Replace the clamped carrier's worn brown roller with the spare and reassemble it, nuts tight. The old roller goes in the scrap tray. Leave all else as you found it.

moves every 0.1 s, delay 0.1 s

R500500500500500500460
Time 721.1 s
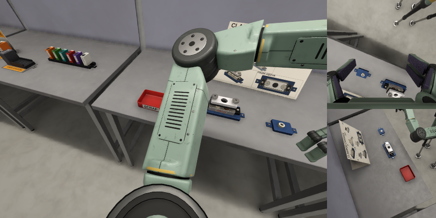C548 R598576289500600500401500489120e519539327

R499501504500502500460
R496503512500505500460
R492506525500510500460
R488509540500517500460
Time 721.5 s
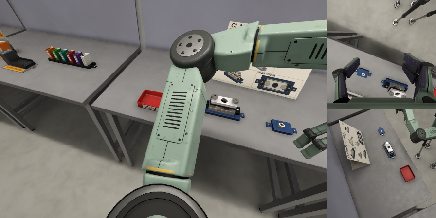C548 R596578294500600500400500497097e516542329

R485513553500522500460e470512510
R482516561500525500460e465511509
R480516565500527500463e465507506
R480516566500528500500e469510505
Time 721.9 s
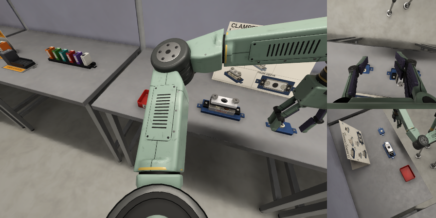C548 R589584318500600499405500532060e503548333

R481513565501527500500e474506502
R481511564501527500500e479502500
R482509559501525500500e485504501
R484508552501522500500e492507502
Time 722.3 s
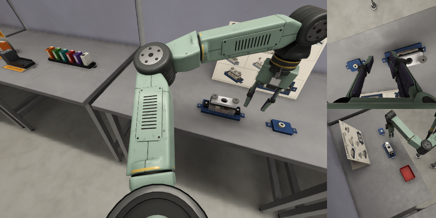C548 R581589345500600499425501566042e494550333

R488506540501518500500e496508502
R492504528501512500500
R496502516501507500500
R499501507
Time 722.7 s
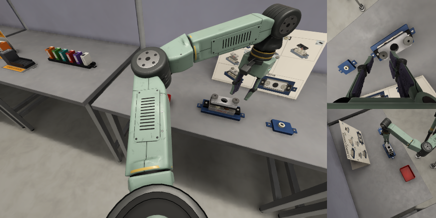C548 R577591358500600499439501579042e493553334

hold
hold
hold
R500507500500500500497
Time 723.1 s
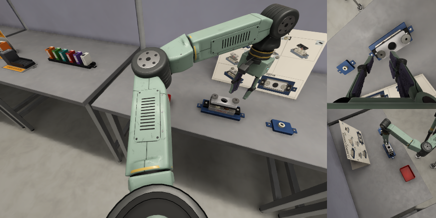C548 R577591359500600500439500580042e493553334

R500514500
R500520501
R500521501
R500517500
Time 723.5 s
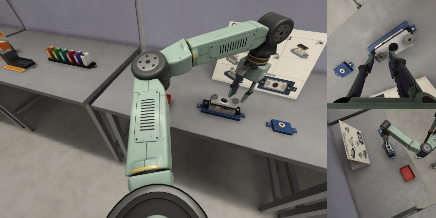C548 R577598359500600500439500580039e492556335

R500509499
R500504500
hold
hold
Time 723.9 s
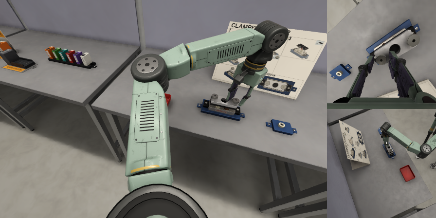C548 R577601359500600500439500580039e492558335

R500500500500500500461
hold
hold
hold
R500500500
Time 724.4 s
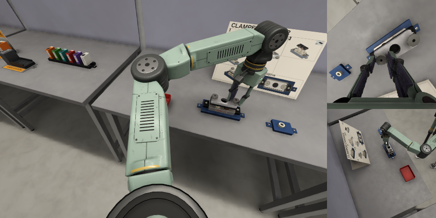C548 R577601359500600500440500580027e492558335

hold
hold
hold
hold
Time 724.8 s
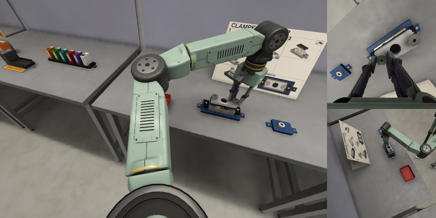C548 R577601359500600500440500580026e492558335

hold
R499500500500485500500
R499500500500468500500
R499500499500453500500
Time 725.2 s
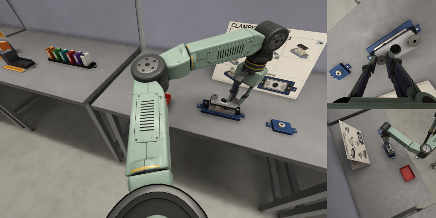C548 R577601359500600500429500570026e491557335

R499500499500443500500
R499500499500439500500
R499500499500439500500
R499500499500439500500
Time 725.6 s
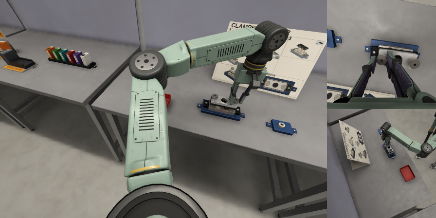C548 R577601359500600500400500497026e490553334

R500500499499438500500
R500500499499439500500
R500500499500440500500
R500500499500438500500
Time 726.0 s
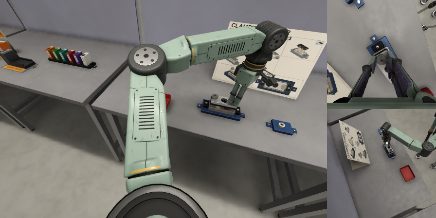C548 R577601359500600500440500420026e490548332

R500500499500439500500
R500500499500440500500e501493498
R501500499500440500500e501500500
R501500500500440500500
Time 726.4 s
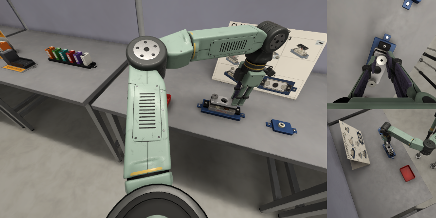C548 R576601359500600500525500403026e490545331

R501500500500439500500e501502501
R501500500500439500500
R501500500500439500500e500500500
R501500500500439500500e500504501
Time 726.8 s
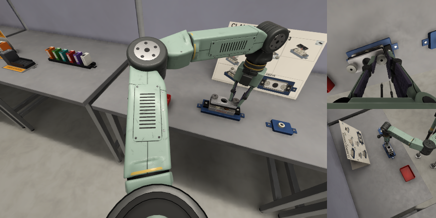C548 R577601359500600500591500458026e491545331

R501500500500439500500
R500500501500438500500e500498499
R500500501500438500500e499502501
R500500501500438500500
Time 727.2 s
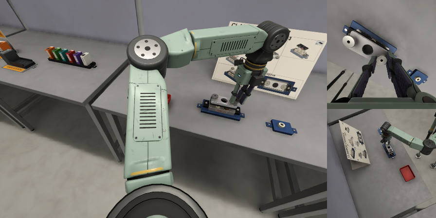C548 R577601359500600500590500544026e491545332

R500500501500441500500
R500500501501455500500
R500500500500471500510
R499500500500486500508
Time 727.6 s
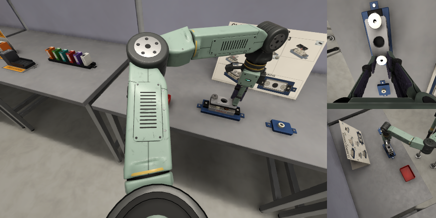C548 R577601359500600500537500593026e491542330

R500500500501495500500
R500500500
R500500500500503500500
R500500501500519500500
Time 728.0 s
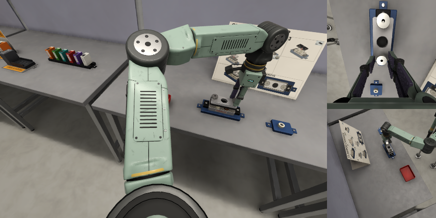C548 R577601359500600500529500596034e491541330

R500500500500536500500
R500500500500548500500e501515506
R500500500500554501500
R500500500500555500500
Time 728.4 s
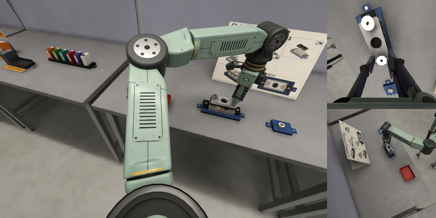C548 R577601359500600500575500566034e491546332

R500500500500556500500
R500500500500556500500
R500500500500556500500
R500500500500556500500
